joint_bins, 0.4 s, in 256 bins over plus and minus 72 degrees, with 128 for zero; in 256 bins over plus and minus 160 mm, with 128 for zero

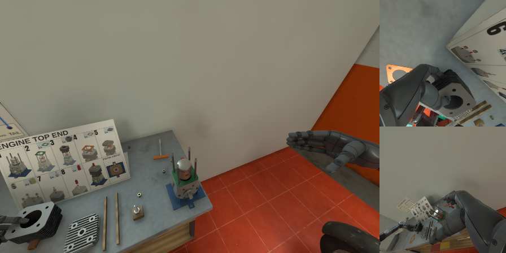R joints 25 127 -62 117 33 61 137, 279 -352 371, 0 98 -18, 100 -1 -6, 96, tips 15 -12 123, 21 106 124, 4 106 125, -13 107 122, -28 104 102. L joints 80 77 -116 58 138 -70 60, 354 531 59, 9 -90 -42, 5 -41 91, 40, tips 15 -22 123, 24 -76 125, 6 -77 125, -10 -41 62, -21 -40 56. Torso joints 383. Base. Camera 75 -13 639, 79 -12 -61, -15 -99 0

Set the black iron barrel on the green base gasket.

128 128 128 128 128 128 128 255 128 128 128 128 128 128 128 128 128 128 128 128 128 128 128 129 129 128 129 127 128 129 66 128 128 128 128 128 128 128 128 128 128 127 125 127 127 125 128 128 128 128
